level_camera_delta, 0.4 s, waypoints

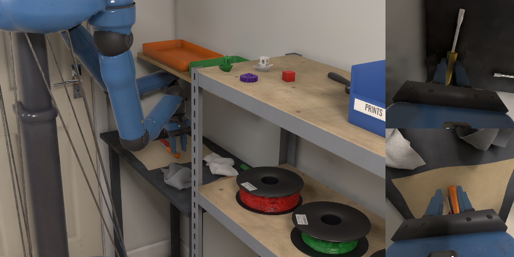R -57 858 1990, 4 100 3, -87 5 -48, 35. L -91 883 2359, 1 100 1, -88 2 -48, 20. Base. Camera 899, 0 36 93, 100 0 0

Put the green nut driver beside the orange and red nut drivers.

R549476475505500492500 L500500500500500500480 B500500500
